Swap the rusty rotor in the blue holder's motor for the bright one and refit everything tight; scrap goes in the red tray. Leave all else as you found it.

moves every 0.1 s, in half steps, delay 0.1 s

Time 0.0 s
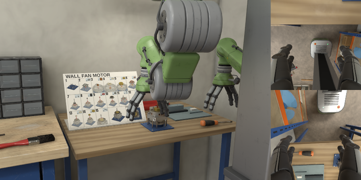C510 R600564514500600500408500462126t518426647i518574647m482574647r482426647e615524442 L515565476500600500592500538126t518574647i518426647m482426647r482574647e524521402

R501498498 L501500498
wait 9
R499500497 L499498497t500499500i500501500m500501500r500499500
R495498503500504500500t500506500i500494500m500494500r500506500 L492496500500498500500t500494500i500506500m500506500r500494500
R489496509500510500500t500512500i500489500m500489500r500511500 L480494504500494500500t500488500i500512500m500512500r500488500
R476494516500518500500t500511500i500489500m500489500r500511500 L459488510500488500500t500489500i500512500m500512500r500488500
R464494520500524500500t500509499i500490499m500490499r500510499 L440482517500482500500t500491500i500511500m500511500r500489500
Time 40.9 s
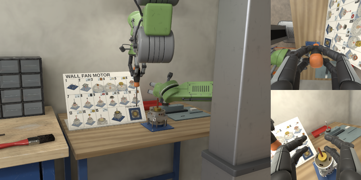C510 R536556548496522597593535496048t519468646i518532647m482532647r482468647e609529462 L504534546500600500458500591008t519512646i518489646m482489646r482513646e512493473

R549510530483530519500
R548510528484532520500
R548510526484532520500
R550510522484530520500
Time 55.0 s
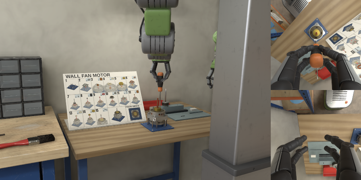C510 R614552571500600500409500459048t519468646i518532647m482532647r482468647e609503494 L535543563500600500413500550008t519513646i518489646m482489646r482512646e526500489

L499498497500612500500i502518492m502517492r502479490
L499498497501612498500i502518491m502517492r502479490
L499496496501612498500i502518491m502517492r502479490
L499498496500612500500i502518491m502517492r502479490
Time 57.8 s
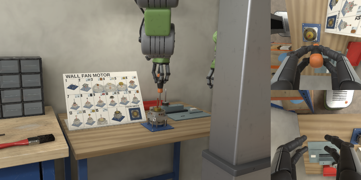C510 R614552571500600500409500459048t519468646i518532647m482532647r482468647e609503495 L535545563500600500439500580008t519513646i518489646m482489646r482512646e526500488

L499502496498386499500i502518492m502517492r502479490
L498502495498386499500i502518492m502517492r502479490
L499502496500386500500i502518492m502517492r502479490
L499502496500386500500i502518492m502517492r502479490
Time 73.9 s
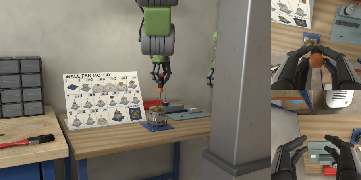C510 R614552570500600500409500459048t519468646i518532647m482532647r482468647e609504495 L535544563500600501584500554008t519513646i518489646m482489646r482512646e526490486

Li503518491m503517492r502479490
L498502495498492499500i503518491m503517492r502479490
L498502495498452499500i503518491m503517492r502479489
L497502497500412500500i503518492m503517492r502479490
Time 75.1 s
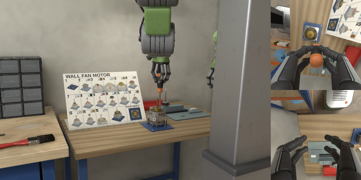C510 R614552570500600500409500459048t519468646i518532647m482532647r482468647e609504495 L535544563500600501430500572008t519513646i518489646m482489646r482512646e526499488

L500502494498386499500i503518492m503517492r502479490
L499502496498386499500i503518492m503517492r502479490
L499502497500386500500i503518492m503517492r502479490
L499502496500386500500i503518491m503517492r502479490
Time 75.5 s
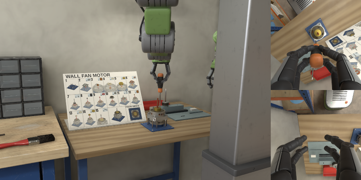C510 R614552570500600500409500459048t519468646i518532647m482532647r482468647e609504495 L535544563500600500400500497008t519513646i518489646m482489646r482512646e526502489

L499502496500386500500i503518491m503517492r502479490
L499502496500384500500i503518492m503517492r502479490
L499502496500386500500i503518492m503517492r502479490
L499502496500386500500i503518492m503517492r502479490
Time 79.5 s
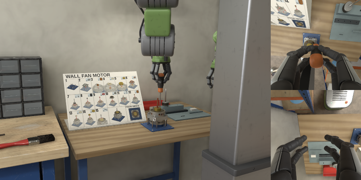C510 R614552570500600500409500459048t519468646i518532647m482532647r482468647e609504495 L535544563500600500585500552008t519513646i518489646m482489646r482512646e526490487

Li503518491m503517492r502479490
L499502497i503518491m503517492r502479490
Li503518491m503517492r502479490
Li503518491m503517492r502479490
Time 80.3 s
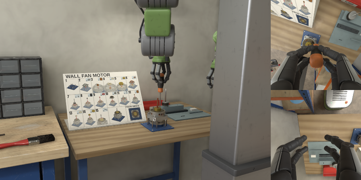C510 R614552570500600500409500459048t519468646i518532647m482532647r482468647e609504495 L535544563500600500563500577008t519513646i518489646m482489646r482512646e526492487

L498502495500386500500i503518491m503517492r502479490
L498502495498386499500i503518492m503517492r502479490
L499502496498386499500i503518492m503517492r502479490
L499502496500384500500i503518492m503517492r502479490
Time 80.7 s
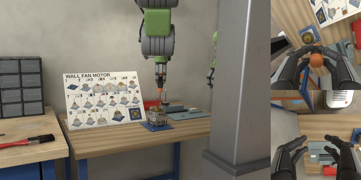C510 R614552570500600500409500459048t519468646i518532647m482532647r482468647e609504495 L535544563500600500486500599008t519513646i518489646m482489646r482512646e526496487

L499502496500384500500i503518491m503517492r502479490
L499502496500386500500i503518491m503517492r502479490
L499502496498386499500i503518491m503517492r502479490
L499502496498386499500i503518492m503517492r502479490
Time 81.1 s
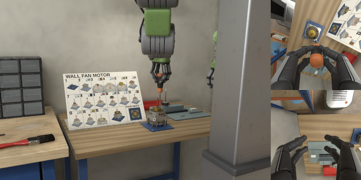C510 R614552570500600500409500459048t519468646i518532647m482532647r482468647e609504495 L535544563500600500417500556008t519513646i518489646m482489646r482512646e526500488

L498502495500386500500i503518492m503517492r502479490
L499502496500386500500i503518492m503517492r502479490
L499502496500386500500i503518491m503517492r502479490
L499502496500386500500i503518491m503517492r502479490
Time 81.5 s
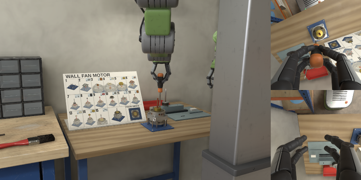C510 R614552570500600500409500459048t519468646i518532647m482532647r482468647e609504495 L535544563500600500403500477008t519513646i518489646m482489646r482512646e526503489

L499502496500390500500i503518491m503517492r502479490
L499502496500416500500i503518492m503517492r502479490
L499502496500448500500i503518492m503517492r502479490
L499502496500474500500i503518492m503517492r502479490
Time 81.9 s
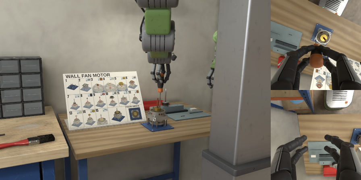C510 R614552570500600500409500459048t519468646i518532647m482532647r482468647e609504495 L536544563500600500433500426008t519513646i518489646m482489646r482512646e526504489

Li503518491m503517492r502479490
Lt499491497i503518491m503517492r502479490
Li503518491m503517492r502479490
Li503518491m503517492r502479489
L498492495i503518491m503517492r502479489
L498484495500506500500i503518491m503517492r502479489
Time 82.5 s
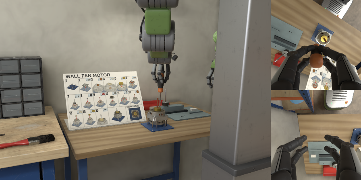C510 R614552570500600500409500459048t519468646i518532647m482532647r482468647e609504495 L536544563500600500436500423008t519513646i518489646m482489646r482512646e526504489

L499480497500544500500i503518491m503517492r502479489
L499482497500586500500i503518491m503517492r502479489
L498482495500608500500i503518491m503517492r502479489
L498478495500610500500i503518491m503517492r502479489
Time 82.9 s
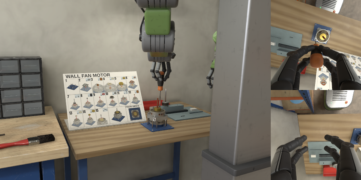C510 R614552571500600500409500459048t519468646i518532647m482532647r482468647e609504495 L536541563500600500410500456008t519513646i518489646m482489646r482512646e526501489

L501480492500610500500i503518491m503517492r502479489
L502486488500610500500i503518492m503517492r502479490
L504492482500612500500i503518492m503517492r502479490
L507496479500610500500i503518491m503517492r502479489
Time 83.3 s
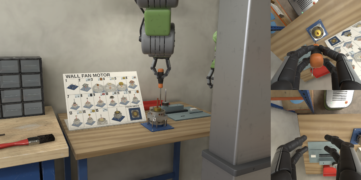C510 R614552571500600500409500459048t519468646i518532647m482532647r482468647e609504495 L536538562500600500407500536008t519513646i518489646m482489646r482512646e526497487

L509498476500610500500i503518491m503517492r502479490
L510498472498610499500i503518491m503517492r502479490
L511498468500610500500i503518491m503517492r502479490e503482473
L511498468500610500500i503518491m503517492r502479490
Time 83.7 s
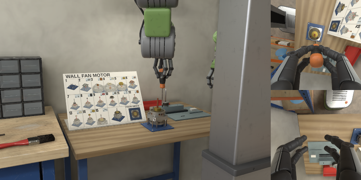C510 R614552570500600500409500459048t519468646i518532647m482532647r482468647e609504495 L538537557500600500462500593008t519513646i518489646m482489646r482512646e527494482

L511498468500612500500i503518491m503517492r502479490
L511498470500612500500t499490496i503518491m503517492r502479490
L509498474500610500500i503518491m503517492r502479490
L510498478498610499500i503518491m503517492r502479490
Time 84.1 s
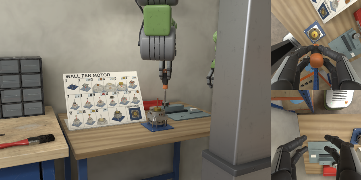C510 R614552570500600500409500459048t519468646i518532647m482532647r482468647e609504495 L541537551500600500542500591008t519513646i518489646m482489646r482512646e527492476

L509502482498610499500i503518491m503517492r502479490
L505506487501610498500i503518491m503517492r502479490
L501512492501610498500i503518491m503517492r502479490e498500493
L500516494500610500500i503518491m503517492r502479490e501506498
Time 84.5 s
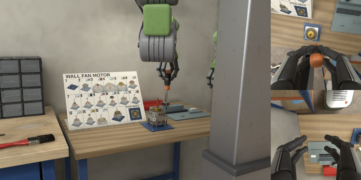C510 R614552571500600500409500459048t519468646i518532647m482532647r482468647e609504495 L542539548500600500595500531008t519513646i518489646m482489646r482512646e527490473

L499512496500610500500i503518491m503517492r502479490e500506500
L499508497500602500500i503518491m503517492r502479490
L499504497501566498500i503518491m503517492r502479490
Li503518491m503517492r502479490
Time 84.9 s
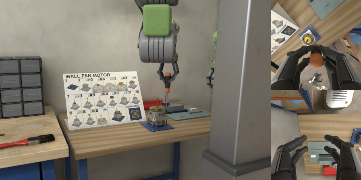C510 R614552571500600500409500459048t519468646i518532647m482532647r482468647e609504495 L543542548500600499590500457008t519513646i518489646m482489646r482512646e527490473

Li503518491m503517492r502479490
Li503518491m503517492r502479490
L499500497500500500500i503518491m503517492r502479490
L500504500i503518491m503517492r502479490
L504510501i503518491m503517492r502479490
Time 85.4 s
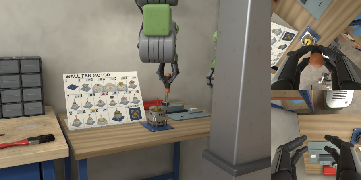C510 R614552570500600500409500459048t519468646i518532647m482532647r482468647e609504495 L543542548500600500588500453008t519513646i518489646m482489646r482512646e527490473

L502510501i503518491m503517492r502479490
L501508498502500501500i503518491m503517492r502479490
L499506497i503518491m503517492r502479490
L498506495500494500500i503518491m503517492r502479490
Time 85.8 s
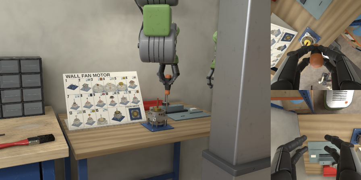C510 R614552571500600500409500459048t519468646i518532647m482532647r482468647e609504495 L543544549500600500588500453008t519513646i518489646m482489646r482512646e528491473

L497504497500468500500i503518491m503517492r502479490
L497504497500440500500i503518492m503517493r502479490
L496504499500424500500i503518492m503517493r502479490
L496504499500420500500i503518492m503517493r502479490
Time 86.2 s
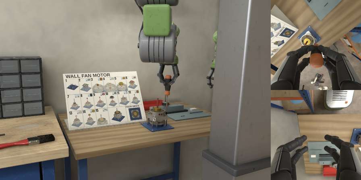C510 R614552570500600500409500459048t519468646i518532647m482532647r482468647e609504495 L543545549500600500598500481008t519513646i518489646m482489646r482512646e528493474

L494504498500420500500i503518491m503517492r502479490
L495504496500420500500i503518491m503517492r502479490
L496504494500420500500i503518491m503517492r502479490
L495502496500420500500i503518491m503517492r502479490
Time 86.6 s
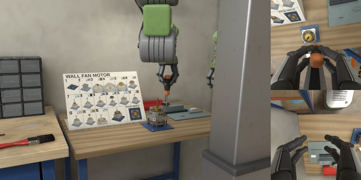C510 R614552571500600500409500459048t519468646i518532647m482532647r482468647e609504495 L542545549500600500592500538008t519513646i518489646m482489646r482512646e527496474

L495502496500420500500i502518491m503517492r502479490
L496502494500420500500i502518491m503517492r502479490
L496502494500420500500i502518491m503517492r502479490
L498502495500426500500i502518491m503517492r502479490
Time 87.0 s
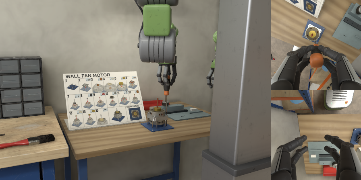C510 R614552570500600500409500459048t519468646i518532647m482532647r482468647e609504495 L542545549501600500556499583008t519513646i518489646m482489646r482512646e527500474

L498502495499454502500i502518491m503517492r502479490
Li502518492m503516493r502479490
L499502496500496500500i502518491m503516492r502479490
Li502518491m503516492r502479490
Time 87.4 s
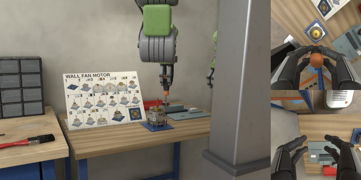C510 R614552570500600500409500459048t519468646i518532647m482532647r482468647e609504495 L541545548500600500531500595008t519513646i518489646m482489646r482512646e527501474

Li502518491m503517492r502479490
L499502496500494500500i502518491m503516493r502479490
L499502496500456500500i502518491m503516493r502479490
L498502493498414499500i502518491m503516493r502479490
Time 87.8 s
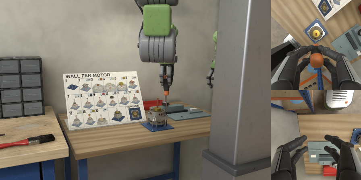C510 R614552570500600500409500459048t519468646i518532647m482532647r482468647e609504495 L541545548500600501525499597008t519513646i518489646m482489645r482512646e527502474

L498502493498392499500i502518491m503516493r502479490
L498502493499386502500i502518491m503517493r502479490
L500502494499386502500t499490495i502518491m503517493r502479490e501512503
L501502492500388500500i502518491m503517493r502479490e500506500
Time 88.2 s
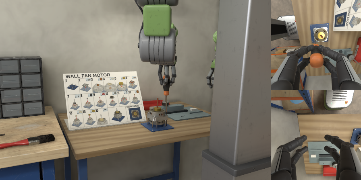C510 R614552570500600500409500459048t519468646i518532647m482532647r482468647e609504495 L541545548500600500449500586008t519513646i518489646m482489645r482512646e527505475

L501502492500388500500i502518492m503517493r502479490e503504499
L501502492500386500500t499490496i502518492m503517493r502479490e501498498
L502502494498386499500i502518492m502517493r502479490e499498502
L502502494498388499500i502518491m502517492r502479490e501500503
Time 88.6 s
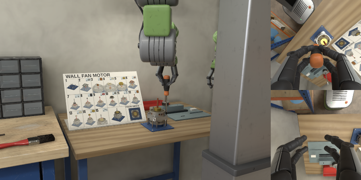C510 R614552570500600500409500459048t519468646i518532647m482532647r482468647e609504495 L542545547500600500402500520008t519513646i518489646m482489646r482512646e528505474

L504502495500388500500i502518491m502517492r502479490e501500503
L503502497500388500500i502518491m502517492r502479490e502500501
L503502497500386500500i502518491m502516493r502479490e501502503
L503502497500386500500i502518492m502516493r502479490e501502504
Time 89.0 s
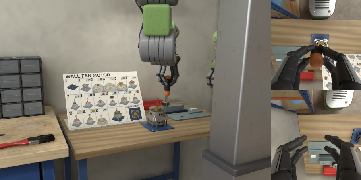C510 R614552570500600500409500459048t519468646i518532647m482532647r482468647e609504495 L543545547500600500419500442008t519513646i518489646m482489646r482512646e528505474

L503502499500388500500i502518492m502517493r502479490e501500504
L501502498500388500500i502518492m502517493r502479490
L501502498499388497500i502518491m502517493r502479490e501500504
L500502500501390498500i502518491m502517492r502479490
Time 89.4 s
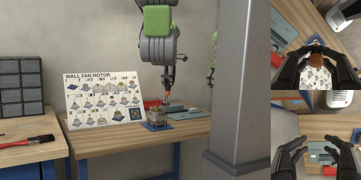C510 R614552570500600500409500459048t519468646i518532647m482532647r482468647e609504495 L543545547499600500488500401008t519513646i518489646m482489646r482512646e528505475

L498502499500406500500i502518491m502517492r502479490
L498500499500428500500i502518491m502517492r502479490
L499492497500460500500i502518491m502516493r502479490
L499484496500494500500i502518491m502516493r502479490
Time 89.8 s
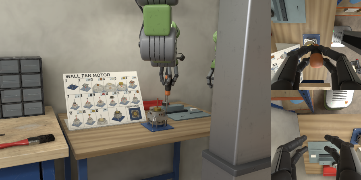C510 R614552570500600500409500459048t519468646i518532647m482532647r482468647e609504495 L543545548500600500548500412008t519513646i518489646m482489646r482512646e529507476

L499484496501544498500i502518491m502516493r502479490
L500492494501588498500i502518491m502517492r502479490
L498498493500608500500i502518491m502517492r502479490e498476493
L496498492500612500500i502518491m502517492r502479490
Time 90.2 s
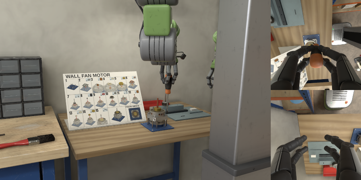C510 R614552571500600500409500459048t519468646i518532647m482532647r482468647e609504495 L544543548500600500509500400008t519513646i518489646m482489646r482512646e528503475

L496498492500612500500i502518491m502517492r502479490
L496498494500612500500i502518491m502517492r502479490
L495498496500612500500i502518491m502517492r502479490
L495496496500610500500i502518491m502517492r502479490
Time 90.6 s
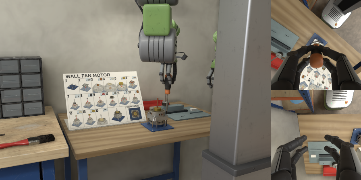C510 R614552570500600500409500459048t519468646i518532647m482532647r482468647e609504495 L543543547500600500433500426008t519513646i518489646m482489646r482512646e528499473

L495498496500610500500i502518491m502517492r502479490
L494498498500612500500i502518491m502517492r502479490e497474497
L494498498501612498500i502518491m502517492r502479490
L496496499501612498500i502518491m502517492r502479490
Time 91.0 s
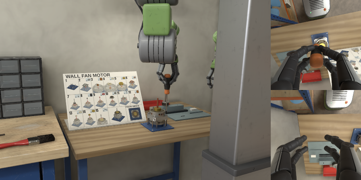C510 R614552571500600500409500459048t519468646i518532647m482532647r482468647e609504495 L542543547500600500400500499008t519513646i518489646m482489646r482512646e527494472

L496498499500612500500i502518491m502517492r502479490
L497498501502612501500i502518491m502517492r502479490
L497498501500612500500i502518491m502517492r502479490e501492504
L498498499500612500500i502518491m502517492r502479490
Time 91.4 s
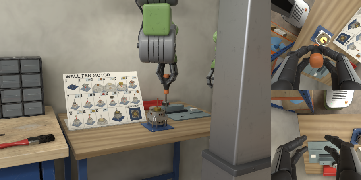C510 R614552571500600500409500459048t519468646i518532647m482532647r482468647e609504495 L541543547500600500432500573008t519513646i518489646m482489646r482512646e527491472

L500498500500612500500i502518491m502517492r502479490e501496504
L500498500502612501500i502518491m502517492r502479490e501500504
L500498500501612498500i502518491m502517492r502479490e500502506
L502496501501612498500i502518491m502517492r502479490e500500506
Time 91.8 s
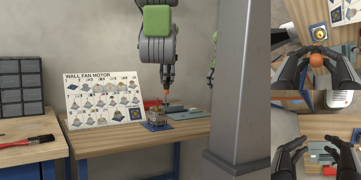C510 R614552571500600500409500459048t519468646i518532647m482532647r482468647e609504495 L542543548500600500508500600008t519513646i518489646m482489646r482512646e527491473

L502498501500612500500i502518491m502517492r502479490e502502507
L503498499502610501500i502518491m502517492r502479490
L501500496500598500500i502518491m502517492r502479490
L501504496500580500500i502518491m502517492r502479490
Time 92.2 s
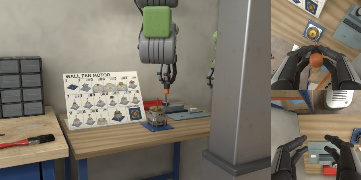C510 R614552571500600500409500459048t519468646i518532647m482532647r482468647e609504495 L542543549500600500578500563008t519513646i518489646m482489646r482512646e527490473

L501508496501546498500i502518491m502517492r502479490
L499512497501512498500i502518491m502517492r502479490
L497508497500472500500i502518491m502517492r502479490
L496508494499444502500i502518492m502516493r502479490
